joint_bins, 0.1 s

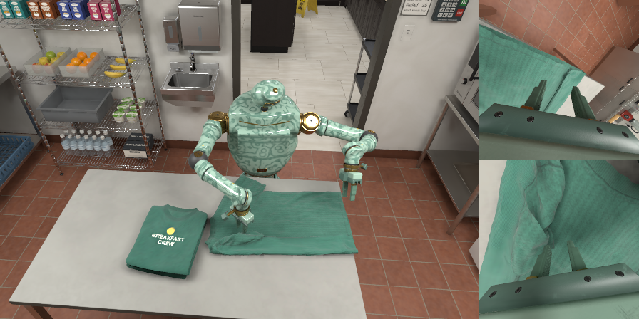R joints 104 19 -94 69 -120 104 63, 614 -111 35, 0 1 -100, -72 -70 -1, 31. L joints 63 76 -32 122 107 -105 -2, 513 380 143, 50 -2 -87, 83 29 47, 48. Torso joints 224. Base. Camera 1569 -104 1297, -75 -1 -66, -1 100 0

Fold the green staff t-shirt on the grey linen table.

127 127 128 126 128 127 127 73 128 128 128 128 128 128 128 112 128 128 128 128
